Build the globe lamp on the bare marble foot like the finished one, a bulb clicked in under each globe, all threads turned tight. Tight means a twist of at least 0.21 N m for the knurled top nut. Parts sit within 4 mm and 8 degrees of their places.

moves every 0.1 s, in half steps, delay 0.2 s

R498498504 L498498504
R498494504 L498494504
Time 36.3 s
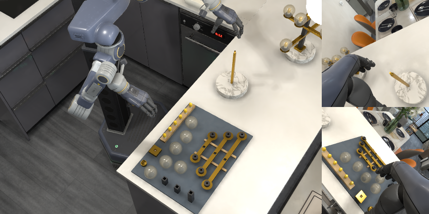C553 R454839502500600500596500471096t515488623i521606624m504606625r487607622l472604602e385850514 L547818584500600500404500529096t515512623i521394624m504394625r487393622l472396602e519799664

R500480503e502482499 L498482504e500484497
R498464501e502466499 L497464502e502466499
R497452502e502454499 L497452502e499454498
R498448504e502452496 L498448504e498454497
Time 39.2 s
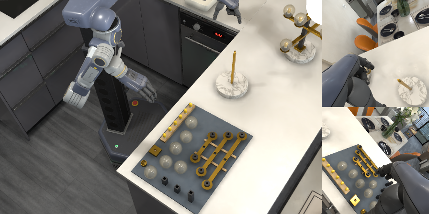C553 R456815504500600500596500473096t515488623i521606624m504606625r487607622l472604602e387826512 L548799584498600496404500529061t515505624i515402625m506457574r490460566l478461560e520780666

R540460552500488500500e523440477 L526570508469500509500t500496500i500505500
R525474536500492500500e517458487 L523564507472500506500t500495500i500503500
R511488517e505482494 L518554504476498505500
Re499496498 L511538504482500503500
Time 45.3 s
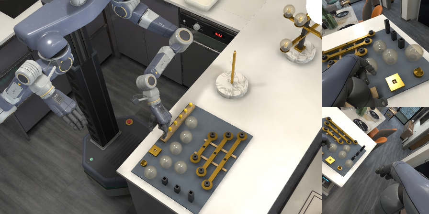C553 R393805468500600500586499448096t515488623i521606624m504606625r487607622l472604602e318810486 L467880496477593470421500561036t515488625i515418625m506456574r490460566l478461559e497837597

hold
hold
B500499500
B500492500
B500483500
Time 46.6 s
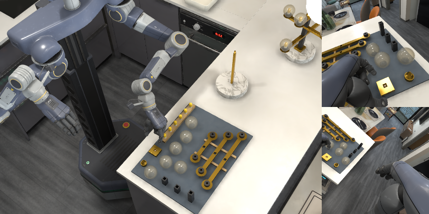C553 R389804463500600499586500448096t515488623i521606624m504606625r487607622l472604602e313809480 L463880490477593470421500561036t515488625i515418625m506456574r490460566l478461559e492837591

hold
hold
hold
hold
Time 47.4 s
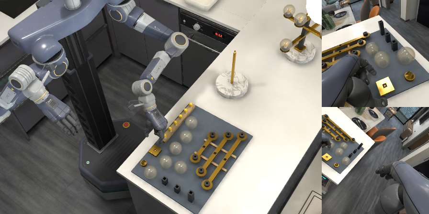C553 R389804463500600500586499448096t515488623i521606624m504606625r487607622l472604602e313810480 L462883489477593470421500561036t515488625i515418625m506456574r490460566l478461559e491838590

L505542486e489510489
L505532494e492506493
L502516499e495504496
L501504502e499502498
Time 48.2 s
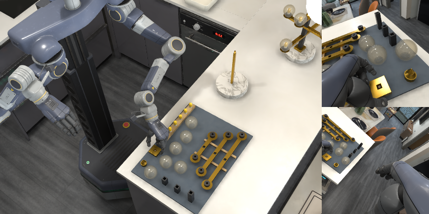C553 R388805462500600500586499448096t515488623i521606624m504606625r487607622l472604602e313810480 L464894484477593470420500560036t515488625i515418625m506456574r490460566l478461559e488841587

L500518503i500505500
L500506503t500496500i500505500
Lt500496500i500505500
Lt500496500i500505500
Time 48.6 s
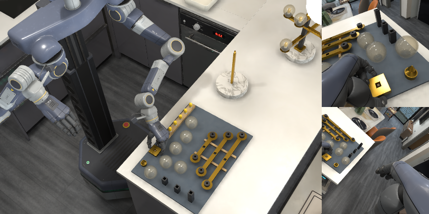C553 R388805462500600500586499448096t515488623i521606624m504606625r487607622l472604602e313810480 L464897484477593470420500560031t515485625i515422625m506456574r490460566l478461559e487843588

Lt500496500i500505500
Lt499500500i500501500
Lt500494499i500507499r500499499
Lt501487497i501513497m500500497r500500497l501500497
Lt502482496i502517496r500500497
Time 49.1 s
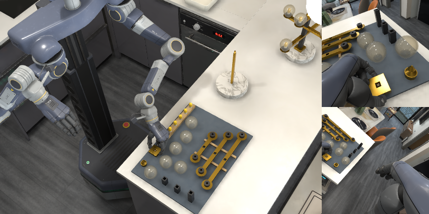C553 R388805462500600500586499448096t515488623i521606624m504606625r487607622l472604602e313810480 L464897484477593470420500560026t515482625i515425626m506457574r490460566l478461559e487843588

Lt501486497i502514497m500500497r500500497
Lt501488498i501511498m500500497r500500497l501499498
Lt500494499i500506499m500500497r500500497l501499498
Lt500492499i500508499m500500497r500500497l500499498
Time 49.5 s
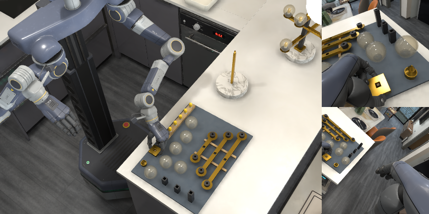C553 R388805462500600500586499448096t515488623i521606624m504606625r487607622l472604602e313810480 L464897484477593470420500560024t515481624i516427625m506456571r490460563l479461557e486843588

Li500507499m500500497r500499497l500500498
Lt501490499i501509499m500500497l500500498
Lt501493499i501506499m500500497r500499498l500499498
L500494503m500499498
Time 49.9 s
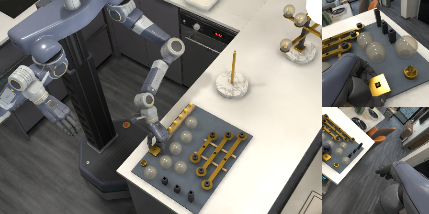C553 R388805462500600500586499448096t515488623i521606624m504606625r487607622l472604602e313810480 L463897484477593470420500560025t515482624i515427625m506456566r490460559l479460553e486843588

L500466503r499499499
L504436505r499498499e516474498
R498498504 L520418520t501491499i501508499e528464514
L538418539500498500500t501489498i501510498m500500499l500499499e536464533
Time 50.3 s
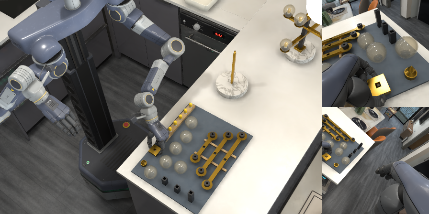C553 R389805462500600500586500448096t515488623i521606624m504606625r487607622l472604602e313810480 L463895484477593470420500560025t515482624i515427625m506456564r490459557l478459552e487842588

L555428556t501488498i501512498e538470556
L567440564t501486498i501514497e536476570
L574446569t501485497i501516496e531476580
L575452571500500500500t501484497i502516496e525476582
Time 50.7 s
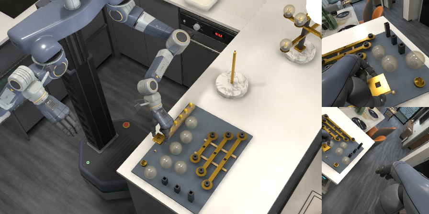C553 R388805462501600500586499448096t515488623i521606624m504606625r487607622l472604602e313810480 L471878491478593470420500559025t515481624i515427625m506455563r490457556l478458551e494835595

L574452569e519474581
L574452569500498500500m500499500e514472580
L574452569e509470581
L575454571e503472576
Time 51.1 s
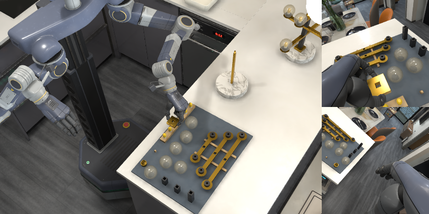C553 R389805462500600500586500448096t515488623i521606624m504606625r487607622l472604602e313810480 L488868505478593470419500559024t515481624i515427625m506455563r490457556l478458551e500830613

L575454571e499472574
L574452569e495472569
L574452569500498500500e492474562
L575452571e488478557
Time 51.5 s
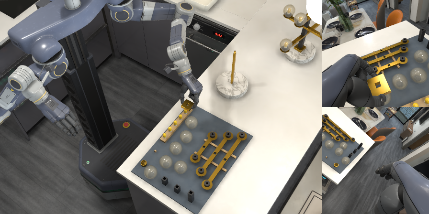C553 R388805462500600500586499448096t515488623i521606624m504606625r487607622l472604602e313810480 L504858520478593469419500558025t515481624i515427625m506455563r490457556l478458551e501824630

L575452571e488478550
L574452569e489476544
L574452569500498500500e490478536
L574452569e490480530
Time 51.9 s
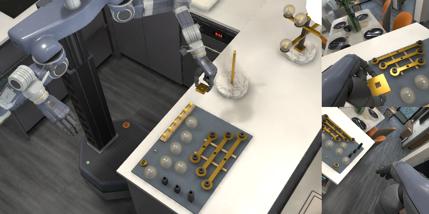C553 R389805462500600500586499448096t515488623i521606624m504606625r487607622l472604602e313810480 L521847535478593469418500558025t515481624i515427625m506455563r490457556l478458551e499819643

L574452569e493480523
L572454571e495482516
L574452569500498500500e497480512
L574454569e502478503
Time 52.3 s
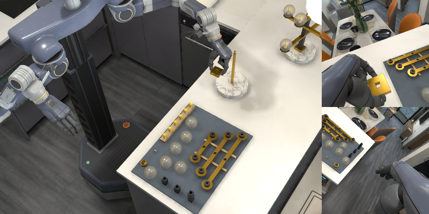C553 R389805463500600500586499448096t515488623i521606624m504606625r487607622l472604602e313810480 L538837550479593469418500557025t515481624i515427625m506455563r490457556l478458551e497814650

L574456569e504474499
L570462568e505474496
L562476561
L551490549502498499500
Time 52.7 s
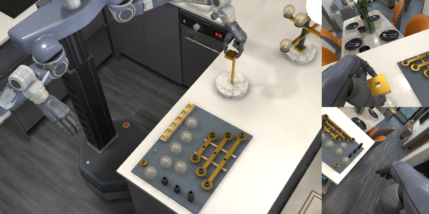C553 R389805463500600500586499448096t515488623i521606624m504606625r487607622l472604602e313810480 L555828564479592469417500556025t515481624i515428625m506455563r490457556l478458551e497810651

L529496528
hold
hold
hold
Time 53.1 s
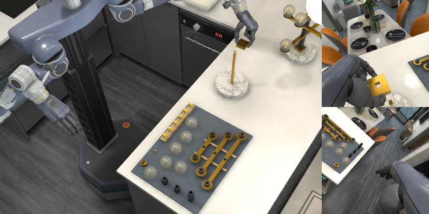C553 R389804463500600500586499448096t515488623i521606624m504606625r487607622l472604602e313810480 L566825575479593469417500556025t515481624i515427625m506455563r490457556l478458551e498807650

L497498502
hold
hold
L496498501
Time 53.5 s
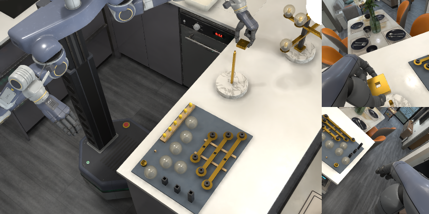C553 R389805463500600500586499448096t515488623i521606624m504606625r487607622l472604602e313810480 L566825575479593469417500556025t515481624i515427625m506455563r490457556l478458551e498807650

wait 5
L498498501
hold
hold
L476514505
L458530507499500498500
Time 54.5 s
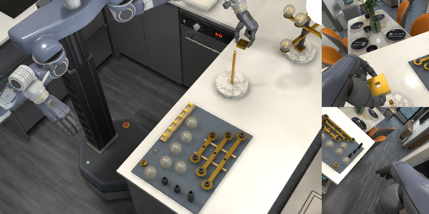C553 R389805463500600500586500448096t515488623i521606624m504606625r487607622l472604602e313810480 L566825575479593469417500556025t515481624i515427625m506455563r490457556l478458551e498807650

L459534509
L470530508499500498500
L485518504
L496506501
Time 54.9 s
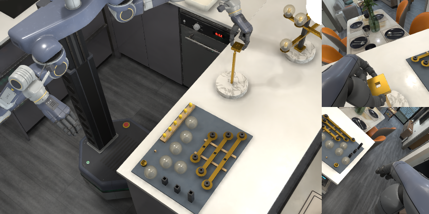C553 R389805463500600500586500448096t515488623i521606624m504606625r487607622l472604602e313810480 L560831576480593468417501556025t515481624i515427625m506455563r490457556l478458551e494813655

hold
hold
hold
hold
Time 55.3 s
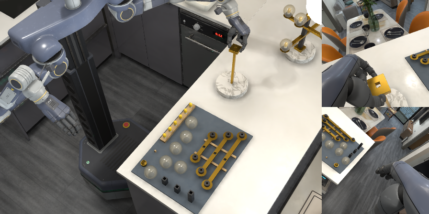C553 R389805463500600500586500448096t515488623i521606624m504606625r487607622l472604602e313810480 L558834576480593468417502556025t515481624i515427625m506455563r490457556l478458551e493815656

L497496502
L497496502
hold
hold
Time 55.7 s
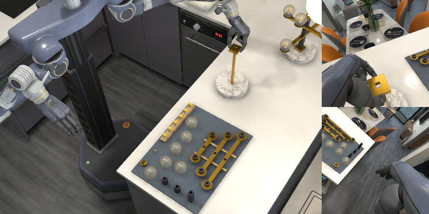C553 R389804463500600500586499448096t515488623i521606624m504606625r487607622l472604602e313810480 L558833576480593468417501556025t515481624i515428625m506455563r490457556l478458551e493815656

hold
L498502501
L497508500
L496512501
L497514502
L500514503
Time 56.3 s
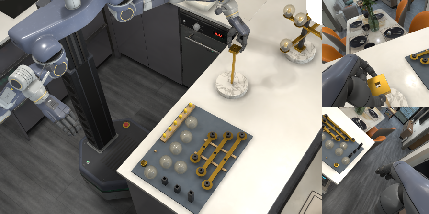C553 R389805463500600500586499448096t515488623i521606624m504606625r487607622l472604602e313810480 L558835576480593468417501556025t515481624i515427625m506455563r490457556l478458551e492816656

L498514501e498502501
L498512501
L497506502
hold
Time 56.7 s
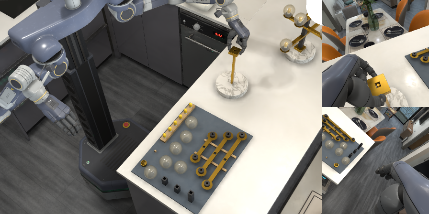C553 R389804463500600500586500448096t515488623i521606624m504606625r487607622l472604602e313810480 L558838576480593468417501556025t515481624i515427625m506455563r490457556l478458551e492817656

hold
L498518501
L498540501
L498562501
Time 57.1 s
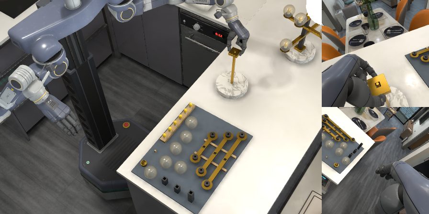C553 R389805463500600500586500448096t515488623i521606624m504606625r487607622l472604602e313810480 L558839576480593468417502556025t515481624i515427625m506455563r490457556l478458551e491819657

L497574502e488540497
L498582501e486538498
L498584501e487540493
L498584501e485542491
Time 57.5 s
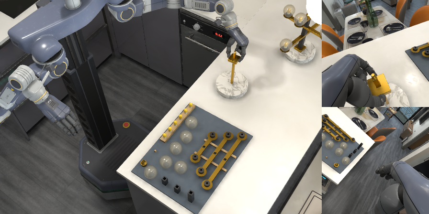C553 R389805463500600500586499448096t515488623i521606624m504606625r487607622l472604602e313810480 L558852576480593468417501556025t515481624i515427625m506455563r490457556l478458551e489825656

L497582502e484540489
L497582502e486538488
L498580501e486536485
L498574501502500499500e489532483
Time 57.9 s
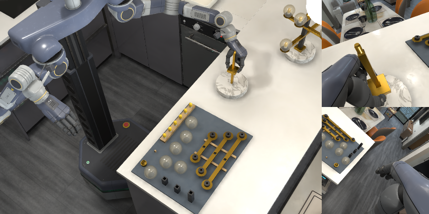C553 R389804463500600500586499448096t515488623i521606624m504606625r487607622l472604602e313810480 L558873576480593468417501556025t515481624i515427625m506455563r490457556l478458551e485836654

L498562501e491526485
L498546501e494518489
L498532501e497512492
L498514501
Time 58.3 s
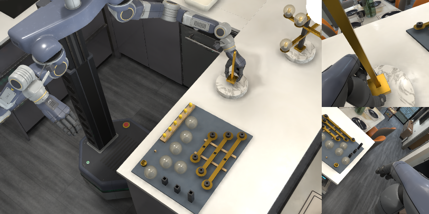C553 R389805463500600500586499448096t515488623i521606624m504606625r487607622l472604602e313810480 L558887576480593469417501556025t515481624i515427625m506455563r490457556l478458551e483841652

hold
hold
hold
L498502501t501492499i501508499
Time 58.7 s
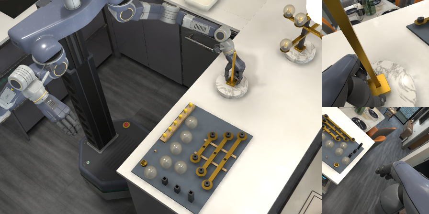C553 R388805463500600500586499448096t515488623i521606624m504606625r487607622l472604602e313810480 L558891576480593469417501556025t515481624i515427625m506455563r490457556l478458551e483843651

Lt500499500i500500501
Lt500501500i500499500
L498500501t500503500i500498500
Lt500505500i500497499
Lt499508500i500493500m500501503r500501502l500501501
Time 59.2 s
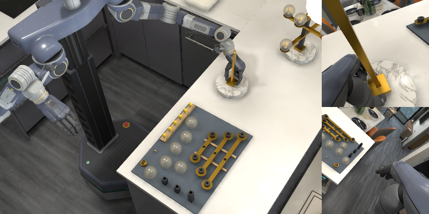C553 R388805463500600500586499448096t515488623i521606624m504606625r487607622l472604602e313810480 L558891576480593469417501556026t516481624i515426626m506455563r490457556l478458551e483842651

Lt499508500m500501506r500502504l501502505
Lt499508500m500500506r500501503l500501503
Lt499507500m500500506r500501506l501502503
Lm500501505l501502503
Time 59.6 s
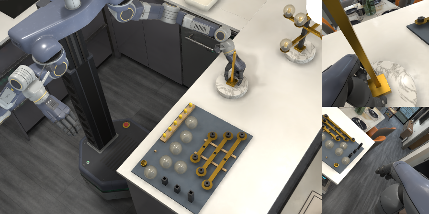C553 R389805462500600500586500448096t515488623i521606624m504606625r487607622l472604602e313810480 L558892576480593469417501556033t516486624i515419625m506456566r490458558l478459553e483843651

L497484502m500501504r500501505
L498456501r500500502
L498424501t500499500r500500501l500500502
L498404501t500497500r500500501e516458518
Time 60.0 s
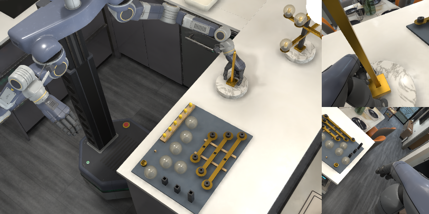C553 R389805463500600500586499448096t515488623i521606624m504606625r487607622l472604602e313810480 L558891576480593469417501556039t515491624i515418625m506456573r490460564l479462557e483842651

L498394501t500497500e521448517
L497392500l500499501e521448514
L497392500e520450510
L498394501t500499500e522448506
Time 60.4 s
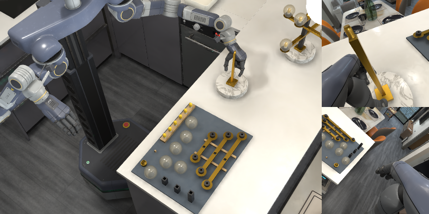C553 R389804463500600500586499448096t515488623i521606624m504606625r487607622l472604602e313810480 L558871576481593469417502556038t515490624i515418625m506456574r490460566l478462559e486834655

L498392501e522444503
L498394501e521440501
L494402492t500492500i500508500
L487420477t500498500i500502500
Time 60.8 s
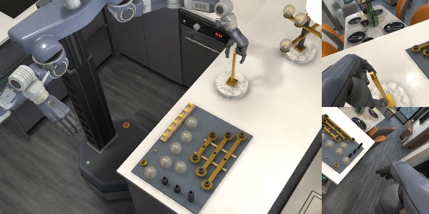C553 R389805463500600500586500448096t515488623i521606624m504606625r487607622l472604602e313810480 L558848576481593469417501556037t515489624i515418625m506456574r490460566l478461560e490823657

L476454455500502500500t501493499i501507499m500500499r500500499l501500499
L464496430500504500500t500496500i500505500m500500501r501500500l501500500
L457526415500504500500m500500501r501500500e517506469
L453534410t500497500i500504500r500500501e516510468
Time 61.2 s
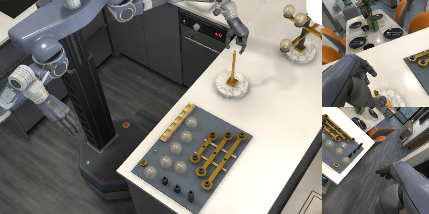C553 R389804463500600500586499448096t515488623i521606624m504606625r487607622l472604602e313810480 L556832571481593469417501556029t515484624i515423625m506456574r490460566l479461560e494813655

L455534411498502501500t500497500i500503500r499500500e516510465
L455534411498504501500t500497500e518510458
L453532413t500497500i500505499m500500499e519510453
L453532413500504500500t500490498i501512497m500500497r500500497l500500498e518510448
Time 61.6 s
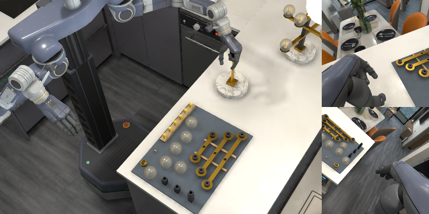C553 R389805462500600500586500448096t515488623i521606624m504606625r487607622l472604602e313810480 L546838552479593469419501558022t515479624i515429625m506457574r490460566l479461560e497815648

L455534411t500499500i500502500m500499500r501500500l500501500e517508444
L455534411500502500500i499495501m500500501r500500501l500500501e517508437
L455532411499502498500l500500501e514508433
L456532413499504498500e512506430
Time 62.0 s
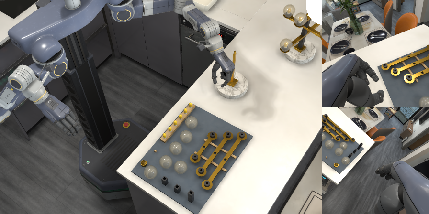C553 R389804463500600500586499448096t515488623i521606624m504606625r487607622l472604602e313810480 L536846532478593470420501560011t515473623i516437624m506456573r490460565l479461559e501817636

L456532413
L456534413500502500500
L456534413500502500500
L456532413498504501500e495506418
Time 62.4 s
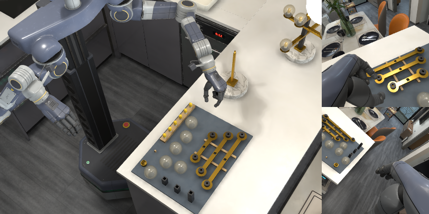C553 R389805462500600500586499448096t515488623i521606624m504606625r487607622l472604602e313810480 L525854510477593471422501562018t515476624i515430625m506456574r490460566l479461560e504819617

L453532413e491502419
L454532414499502498500e485502415
L454532414499502498500e479506413
L457532415500502500500e471504414
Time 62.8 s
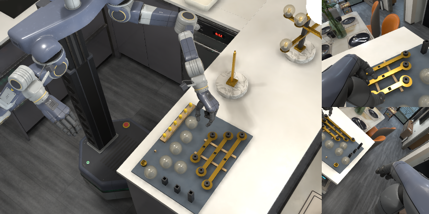C553 R388805462500600500586499448096t515488623i521606624m504606625r487607622l472604602e313810480 L516861492476593471423500564018t515477624i515430625m506456574r490460566l479461560e502820604

L460530422500502500500
L466524436
L477516457497502500500
hold
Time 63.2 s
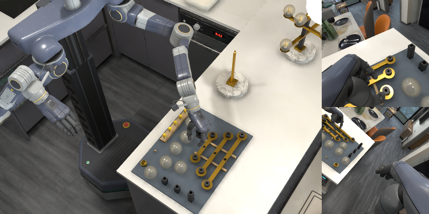C553 R388805462500600500586499448096t515488623i521606624m504606625r487607622l472604602e313810480 L507868474475593472424500565018t515477624i515430625m506456574r490460566l479461560e496821585

hold
hold
L500498503500500500500
hold
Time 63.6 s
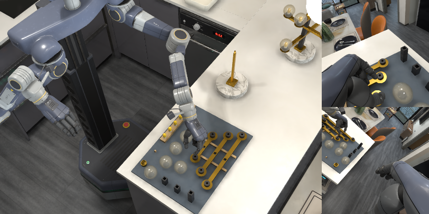C553 R388805462500600500586499448096t515488623i521606624m504606625r487607622l472604602e313810480 L504870468475593471425500566018t515477624i515430625m506456574r490460566l479461560e493822580

hold
B503497500
B510490500
B521479500
